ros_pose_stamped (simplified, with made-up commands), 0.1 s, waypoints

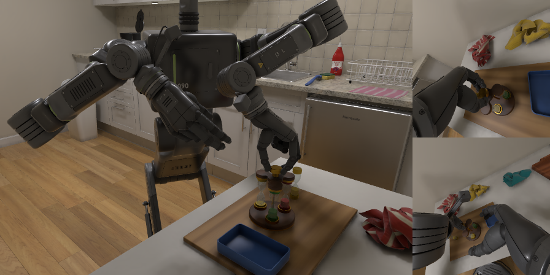R 450 -61 254, -19 78 -60, 96 1 -29, 84, tips 15 -3 125, 24 96 125, 6 97 125, -10 40 66, -21 39 59. L 472 84 150, 0 -1 -100, -43 -90 1, 19, tips 14 -29 124, 23 -62 125, 6 -63 124, -10 -43 56, -22 -42 51. Base. Camera 1035 -265 463, -89 28 -35, 30 95 0
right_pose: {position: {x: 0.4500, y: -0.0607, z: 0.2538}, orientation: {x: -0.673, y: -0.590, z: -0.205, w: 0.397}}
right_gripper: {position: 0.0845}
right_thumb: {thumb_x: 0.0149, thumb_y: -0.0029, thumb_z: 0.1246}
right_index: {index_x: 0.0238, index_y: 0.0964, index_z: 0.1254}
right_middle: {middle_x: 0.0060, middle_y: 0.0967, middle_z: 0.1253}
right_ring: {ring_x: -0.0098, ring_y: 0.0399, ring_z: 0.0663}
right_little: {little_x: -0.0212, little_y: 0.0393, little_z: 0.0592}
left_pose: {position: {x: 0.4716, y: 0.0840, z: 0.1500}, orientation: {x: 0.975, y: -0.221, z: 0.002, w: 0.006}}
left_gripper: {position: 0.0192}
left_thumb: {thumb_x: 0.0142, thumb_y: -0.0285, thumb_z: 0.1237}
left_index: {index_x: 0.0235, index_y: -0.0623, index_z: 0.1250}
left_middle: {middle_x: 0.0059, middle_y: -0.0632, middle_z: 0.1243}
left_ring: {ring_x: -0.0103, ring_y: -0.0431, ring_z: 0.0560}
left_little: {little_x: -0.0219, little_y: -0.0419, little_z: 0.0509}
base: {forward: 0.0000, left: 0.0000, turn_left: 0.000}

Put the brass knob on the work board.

right_pose: {position: {x: 0.4505, y: -0.0610, z: 0.2537}, orientation: {x: -0.670, y: -0.593, z: -0.203, w: 0.397}}
right_gripper: {position: 0.0842}
right_thumb: {thumb_x: 0.0151, thumb_y: -0.0024, thumb_z: 0.1245}
right_index: {index_x: 0.0235, index_y: 0.0963, index_z: 0.1254}
right_middle: {middle_x: 0.0060, middle_y: 0.0965, middle_z: 0.1253}
right_ring: {ring_x: -0.0097, ring_y: 0.0400, ring_z: 0.0659}
right_little: {little_x: -0.0210, little_y: 0.0389, little_z: 0.0604}
left_pose: {position: {x: 0.4711, y: 0.0836, z: 0.1481}, orientation: {x: 0.998, y: 0.064, z: -0.004, w: 0.002}}
left_gripper: {position: 0.0040}
left_thumb: {thumb_x: 0.0192, thumb_y: -0.0505, thumb_z: 0.1168}
left_index: {index_x: 0.0216, index_y: -0.0529, index_z: 0.1219}
left_middle: {middle_x: 0.0059, middle_y: -0.0552, middle_z: 0.1213}
left_ring: {ring_x: -0.0104, ring_y: -0.0434, ring_z: 0.0558}
left_little: {little_x: -0.0215, little_y: -0.0419, little_z: 0.0509}
base: {forward: 0.0001, left: -0.0005, turn_left: 0.000}
